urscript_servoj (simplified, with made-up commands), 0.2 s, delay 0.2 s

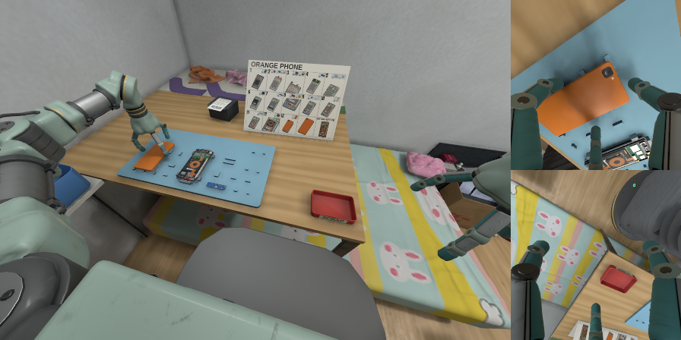R joints 113 67 -86 130 -113 130 110, 334 -307 197, 0 0 -100, 0 100 0, 142, tips 0 -82 147, 71 41 147, -71 41 147. L joints 84 64 -82 69 -128 107 -30, 518 545 43, 5 1 -100, 100 0 5, 106, tips 0 61 147, 53 -31 147, -53 -31 147. Torso joints 247. Base. Camera 101 21 501, 64 17 -75, 26 -97 0
right: servoj([1.9649, 1.1683, -1.4937, 2.2682, -1.9783, 2.2616, 1.9113])
right: rq_move(0)
right: set_thumb([0.000, -0.082, 0.147])
right: set_index([0.071, 0.041, 0.147])
right: set_middle([-0.071, 0.041, 0.147])
left: servoj([1.4665, 1.1248, -1.4368, 1.2045, -2.2364, 1.8713, -0.5173])
left: rq_move(64)
left: set_thumb([0.000, 0.061, 0.147])
left: set_index([0.053, -0.031, 0.147])
left: set_middle([-0.053, -0.031, 0.147])
set_torso([0.247])
set_base([0.000, 0.000, 0.0000])

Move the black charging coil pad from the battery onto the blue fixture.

left: servoj([1.4731, 1.1284, -1.4360, 1.2322, -2.2437, 1.8857, -0.4831])
left: rq_move(91)
left: set_thumb([0.000, 0.052, 0.147])
left: set_index([0.044, -0.026, 0.147])
left: set_middle([-0.044, -0.026, 0.147])
set_base([0.000, 0.000, -0.0004])
